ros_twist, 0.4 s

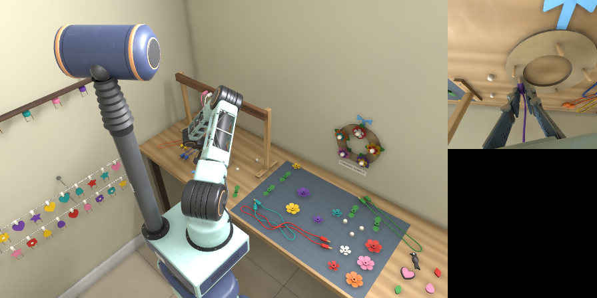R 478 409 50, 62 -4 -78, -22 95 -22, 14. Base. Camera -325 -507 1123, 51 57 -65, 71 -70 -7

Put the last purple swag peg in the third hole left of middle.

twist: {linear: {x: -0.009, y: 0.006, z: 0.111}, angular: {x: 0.00, y: 0.09, z: -0.39}}
gripper: {position: 0.000}
cmd_vel: {linear: {x: 0.000, y: 0.000}, angular: {z: 0.000}}
